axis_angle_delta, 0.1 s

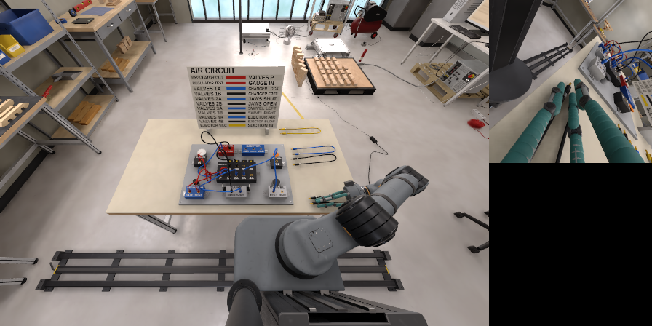R 298 -220 13, -9 92 -39, -4 39 92, 24. Base. Head 0 57. Camera 10 169 841, 54 0 -84, 0 -100 0

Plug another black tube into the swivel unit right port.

position: 0.1 0.0 -0.5; rotation: -1.00 0.02 -0.01 0.3
base: 0.0 0.0 0.0
